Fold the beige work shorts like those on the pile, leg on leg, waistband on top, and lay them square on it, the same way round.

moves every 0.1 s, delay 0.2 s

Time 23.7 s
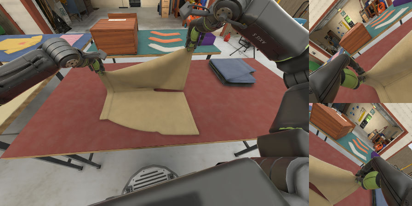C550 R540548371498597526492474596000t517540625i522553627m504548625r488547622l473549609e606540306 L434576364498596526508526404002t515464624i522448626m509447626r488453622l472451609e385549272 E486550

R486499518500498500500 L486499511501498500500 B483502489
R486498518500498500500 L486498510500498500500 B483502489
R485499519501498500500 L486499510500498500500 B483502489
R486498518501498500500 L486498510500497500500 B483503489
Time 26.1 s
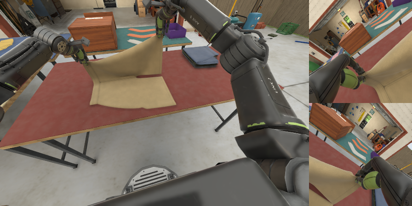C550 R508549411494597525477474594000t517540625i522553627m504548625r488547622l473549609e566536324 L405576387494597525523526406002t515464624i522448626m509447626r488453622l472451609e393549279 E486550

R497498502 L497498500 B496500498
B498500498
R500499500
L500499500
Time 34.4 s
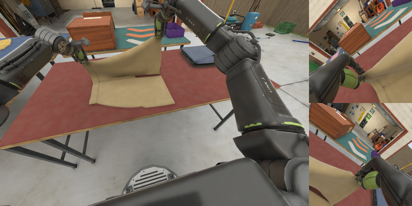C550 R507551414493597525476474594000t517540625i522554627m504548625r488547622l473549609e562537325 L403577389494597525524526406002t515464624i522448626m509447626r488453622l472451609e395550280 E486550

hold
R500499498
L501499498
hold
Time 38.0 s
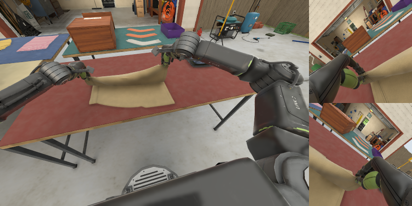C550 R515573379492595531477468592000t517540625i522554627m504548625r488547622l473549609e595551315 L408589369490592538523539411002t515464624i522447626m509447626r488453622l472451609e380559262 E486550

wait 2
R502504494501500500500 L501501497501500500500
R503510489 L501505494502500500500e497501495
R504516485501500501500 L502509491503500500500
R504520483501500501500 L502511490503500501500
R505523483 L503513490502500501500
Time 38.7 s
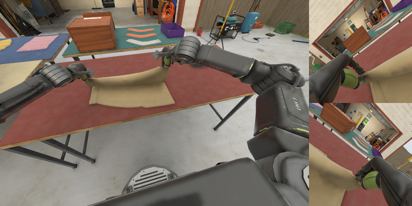C550 R516576376492594532477467591000t517540625i522554627m504548625r488547622l473549609e597552314 L408590368490591539523541411002t515464624i522447626m509447626r488453622l472451609e379559261 E486550

R504524484501500500500 L502513490502500501500
R504525486 L502513491502500501500
R503525487 L502514492502500500500
R503525489501500500500 L502513493502500500500
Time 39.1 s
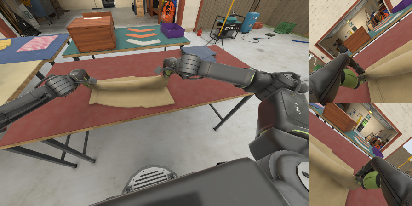C550 R517586370492594534477465591000t517540625i522554627m504548625r488547622l473549609e601556311 L409596364489590543522544413002t515464624i522447626m509447626r488453622l472451609e377563258 E486550

R503525490 L501512494503500501500
R502523492501500501500 L501511495
R502520493 L501510496502500501500
R502515496501500500500 L501507497502500501500
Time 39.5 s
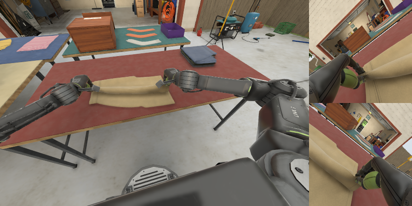C550 R519597365491593535477464590000t517540625i522554627m504548625r488547622l473549609e603561308 L410602362488588546522547415002t515464624i522447626m509446626r488453622l472451609e377567255 E486550

R501511497 L501505497502500500500
R500506498 L501502498502500500500
hold
hold
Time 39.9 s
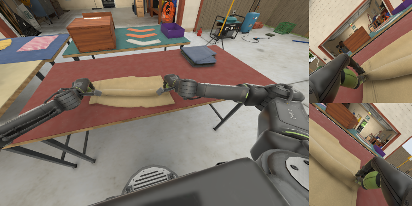C550 R519604364491593536477463590000t517540625i522554627m504548625r488547622l473549609e604565307 L410605361488587548522550416002t515464624i522447626m509446626r488453622l472451609e377569254 E486550

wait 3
R501499498499500500500t504538478i496474488m501491495r500503500l499503500 L500499499498500500500t505461479i497524488m496512493r500497500l500498501
R501500497498500500500t500515492i498493496m500506499r499511501l497513502 L500499498496500499500t502482492i499503498m496500497r499486501l498488502
R501500497497500499500t498486500i499515500m500519501r499522502l499525501 L501499497495500498500t501510499i499484499m496484499r499476501l499476501
R501500497497500499500t498475501i499521500m501526501r500525500l501522500 L501499497495500499500t501521500i500478499m498484499r500475501l500475499
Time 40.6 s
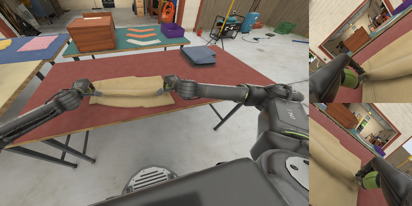C550 R519604364491593535477464590000t517540625i522554627m503548625r488548622l472549609e604565307 L410605361488587548521549416002t515463624i522447627m508446626r488452622l472450610e377569254 E486550

R501500497497500499500t499472501i499521499m502518500r501518499l502514499 L500499497495500499500t501526501i499478498m498482499r501486499l501486499
R501500497497500499500t500485500m501512500r501509498l501508499 L501499497495500499500t500515501i500488499m499489500r501492499l502492499e500493503
R501499497496500499500t500496500i500504499r500504499l501505499 L501499497495500499500t500504501i500497500
R501500497496500499500t500501500m500503500 L501499497495500498500l501497499
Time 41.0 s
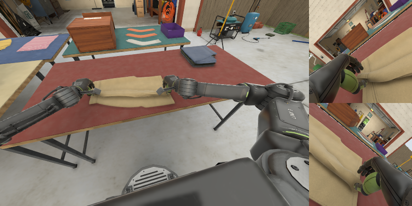C550 R519605363492595532477467592030t515525625i521570627m503570626r487571623l472573610e604565307 L411605360489590542522543413030t515475624i521429626m505431625r487428623l471426610e377568255 E486550

R501500497497500499500 L501500497495500498500
R500500497497500499500 L500499497495500499500
R500500497497500499500 L501500497495500499500
R501500497497500499500 L501500497495500499500
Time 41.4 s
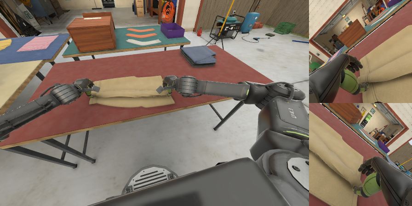C550 R520605362493596526476473593046t515516625i521577625m504577626r487577622l473579609e604564308 L411606359491593535523536410046t515484625i521423625m504423625r488423622l473421609e377565256 E486550

R501500497497500499500 L501499497495500499500
R501500497496500500500 L500499497495500498500
R501500497496500500500 L501499497495500498500
R501499497497500499500 L501499498495500499500
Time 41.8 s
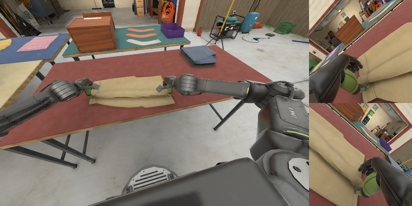C550 R520606360495597522476478594046t515517625i521577625m504577625r487577622l473579609e603563308 L411607357493596528524529407046t515484625i521423625m504423625r488423622l472421609e377564257 E486550

hold
L500499499
hold
hold
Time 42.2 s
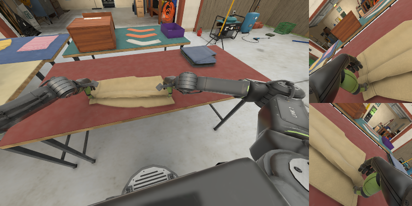C550 R520606359496598517476483595046t515517625i521577625m504577625r487577622l473579609e603562308 L412607356495598520524521405046t515484625i521423625m504423625r488423622l472421609e378563258 E486550

hold
R500500499
hold
R500500499
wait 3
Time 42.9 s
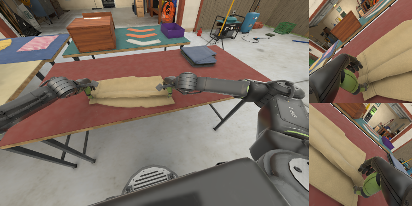C550 R520606359496598517476483595046t515517625i521577625m504577625r487577622l473579609e603563308 L411607356495598520524521405046t515484625i521423625m504423625r488423622l472421609e378563258 E486550

R499495500498500499500 L502495500497500499500
R497490501495500499500 L505490502495500498500
R494488503494500499500 L508487503494500498500
R493488503493500498500 L510487504492500498500e508486516
R491489504492500497500 L512488505491500498500e510487518
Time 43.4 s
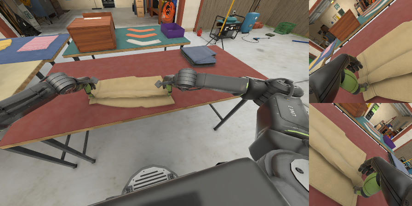C550 R519604360497599512475487596046t515517625i521577625m504577625r487577622l473579609e602562310 L413605357496599516524516404046t515484625i521423625m504423625r488423622l472421609e378562260 E486550

R489490505491500497500e480490514 L514490506490500498500
R486493506491500498500e479489514 L517494507490500498500m500501500
R484496506491500498500e476494514 L520495508490500497500
R483500506490500498500e473499514 L522499508490500497500
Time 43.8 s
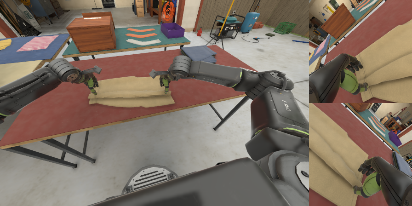C550 R515600361500600500475500597046t515517625i521577625m504577625r487577622l473579609e595558314 L418600359499600502525502403046t515484625i521423625m504423625r488423622l472421609e383557267 E486550

R482502507491500498500e473498513 L524501509491500497500
R482505507492500498500 L524505508491500498500
R482507507493500498500 L523506507491500498500
R483507506494500498500 L521506507493500498500
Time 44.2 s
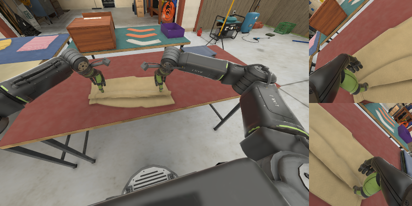C550 R508601364503599486475515596046t515517625i521577625m504577625r487577622l473579609e585556320 L428601362504599487524486404046t515484625i521423625m504424625r488423622l472421609e391555277 E486550

R486507505495500498500 L518507506495500499500
R492504502 L511504502497500499500
R497500500499500500500
hold
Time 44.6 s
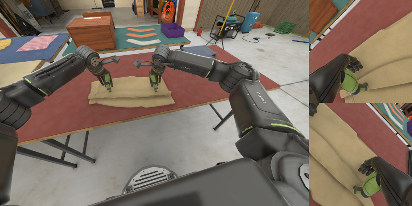C550 R501604366506597477476524594046t515517625i521577625m504577625r487577622l473579609e575556323 L437604365506597477524476406046t515484625i521423625m504424625r488423622l472421609e400555285 E486550

L499499499
R500500499 L499500500500500500500
R500503499498500499500 L500503499497500500500
R501506499495500499500 L501506498495500499500
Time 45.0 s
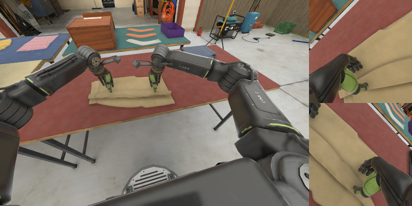C550 R501604366506597476476525594046t515517625i521577625m504577625r487577622l473579609e574556324 L437604365506597477524476406046t515484625i521423625m504424625r488423622l472421609e401555285 E486550

R500508499493500499500 L501508498494500498500
R500508498494500498500 L501508497494500498500
R502505494496500499500 L501504493496500499500
R504501489 L502500489
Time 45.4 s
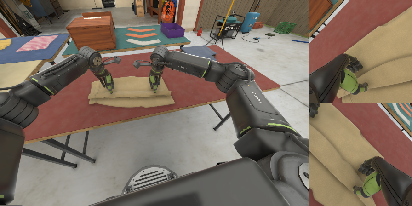C550 R501607366508595469476532592046t515517625i521577625m504577625r487577622l473579609e572557324 L437607364508595469523468408046t515484625i521423625m504424625r488423622l472421609e403556287 E486550

R505498487500500500500 L502499486
R504498487 L502499486
R504499487 L502499487
R504499488 L502499487
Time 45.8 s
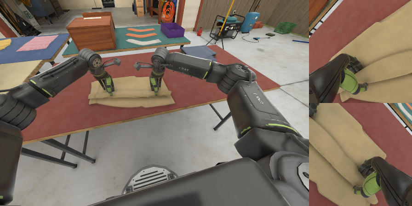C550 R502608362508594467477534591046t515517625i521577625m504577625r487577622l473579609e573558324 L438608360508594467523466409046t515484625i521423625m504424625r488423622l472421609e402557286 E486550

R504499488 L503499487
R504499487 L503499487
R504499487 L503499486e494497496
R504499487 L502499486
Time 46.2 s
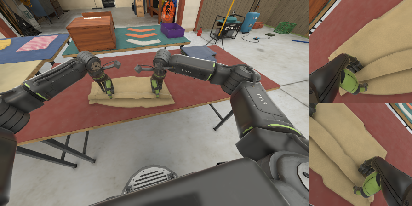C550 R504608357508594467477534591046t515517625i521577625m504577625r487577622l473579609e577558323 L439608354508594467523466409046t515484625i521423625m504424625r488423622l472421609e398558283 E486550

R504499487 L502498487
R504499487 L502500487
R504499487 L502499487
R504499488 L503499487
